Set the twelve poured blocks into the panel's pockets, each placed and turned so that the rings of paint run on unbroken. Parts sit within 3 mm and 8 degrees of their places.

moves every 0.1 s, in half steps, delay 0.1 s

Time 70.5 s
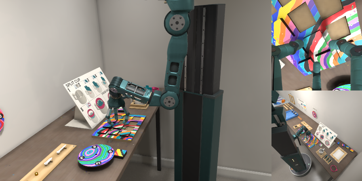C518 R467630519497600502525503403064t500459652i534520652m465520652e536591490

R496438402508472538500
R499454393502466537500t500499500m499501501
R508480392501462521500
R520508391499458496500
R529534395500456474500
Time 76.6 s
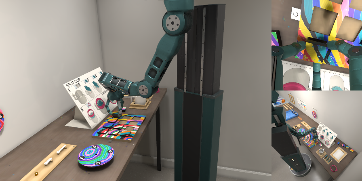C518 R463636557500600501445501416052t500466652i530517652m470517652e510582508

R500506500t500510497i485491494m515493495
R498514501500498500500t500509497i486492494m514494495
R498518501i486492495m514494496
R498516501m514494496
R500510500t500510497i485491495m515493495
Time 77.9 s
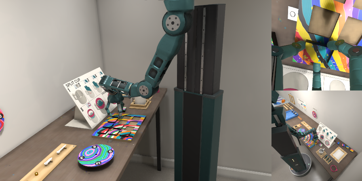C518 R463640557500600501446501416052t500466652i529517652m470517652e510582508

Rt500505499i492495498m508496498
Rt500501500i499500500m501500500
R501500497t500499500i501500500m499500500
Rt500499500i502501500m499501500
Rt500499500m499501500
R502498499
R500486500
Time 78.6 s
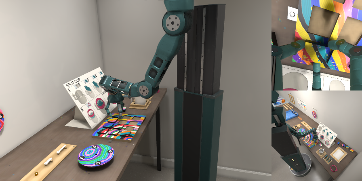C518 R463640556500600501446501416057t500463652i531518652m468519652e510582508

R498470504500498500500t500500499
R498458523502492503500t500495499i505503500m496502500
R499454553506480506500t500494500m495503500
R505464580507462507500i505503500
R514486601507446503500
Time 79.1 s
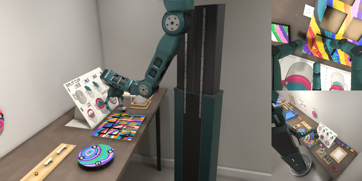C518 R463631564497600503455501411066t500458652i535520652m464521652e511582509

R521508598502438496500
R522518581495438492500
R519526555495448492500
R513532530498462497500
R506528513500478500500
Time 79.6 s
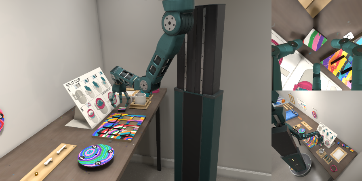C518 R468634585500600500505500400069t500457652i537521652m463522652e513580519

R502514503
R500504500
hold
R502500499500500500500
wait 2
R500512500
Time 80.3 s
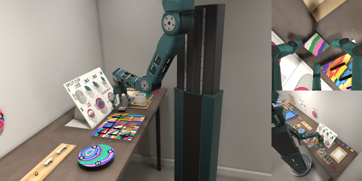C518 R468637586500600500511500401069t500457652i537521652m463522652e515580519

R498524501t500502500i499499500m502499500
R498524501500498500500t500504499i496497499m505497499
R498518501t500502500i499499500m502499500
R500512500t500506500i495497500m505497500
Rt500510501i491495501m509495501
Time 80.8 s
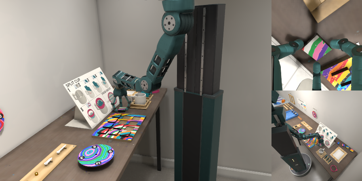C518 R468641586500600500512500401063t500460652i535520652m466520652e515580520

R500502500t500511500m510494500
Rt500501500i498499500m503498500
Rt500505498i492496497m508495497
Rt500510496i486492494m515491494
Rt500513496i484491494m517490493
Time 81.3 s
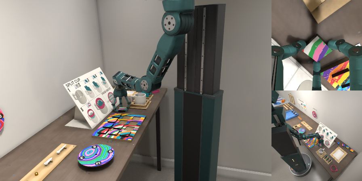C518 R468642586500600500512500401054t500465653i531518652m469518653e514580520

Rt500512496
R500496500
R501482497500502500500
R499466496501504502500
R500448481506514506500
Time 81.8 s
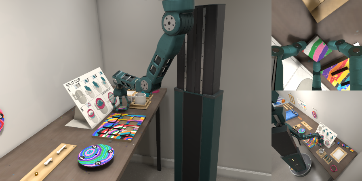C518 R468640586500600500511500401052t500466652i530517652m470517652e515580520

R500438464511524510500
R500434445518530520500
R500438431524532530500
R505442416526530536500
R510448405524526537500
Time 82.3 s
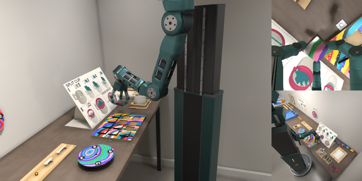C518 R467624573484597517486515402052t500466652i530517652m470517652e522586507

R518462393513516527500
R522478383500506514500
R525498381486498497500
R529516383477492484500
R530536389473486470500
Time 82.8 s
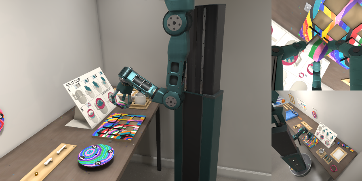C518 R473617544472594522475515404052t500466652i530517652m470517652e539591490

R531552398472480461500
R527562413477480465500
R523562430482484473500
R516554451489488483500
R510542472495492492500
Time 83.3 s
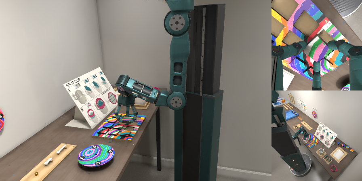C518 R481631520498600502492501400052t500466652i530517652m470517652e543591488

R506524487
hold
hold
hold
R498508501t500510497i486493495m515492494
R496516501t500509497i487493496m514492495
